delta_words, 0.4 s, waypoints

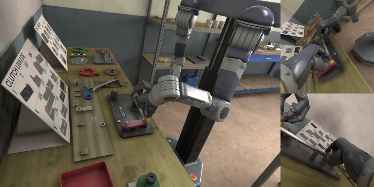R 37 484 766, -77 57 -29, -54 -82 -19, 4, tips 15 33 125, 17 61 125, 7 44 66, -10 41 58, -21 41 53. L 101 457 589, -1 100 2, 35 2 -94, 0, tips 15 -42 123, 24 -56 126, 6 -54 122, -10 -41 60, -22 -41 54. Base. Camera 527, 8 51 85, 99 -15 0

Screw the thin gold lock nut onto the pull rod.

R left 4 up 1 near 1 tipaway 9 tipright 24 close 4t503523492i503479492m500501497r499502498l500501498 L down 8 near 1 tipaway 0 open 1t501498500i499505498m500498503r500500500l500500500 B500500500
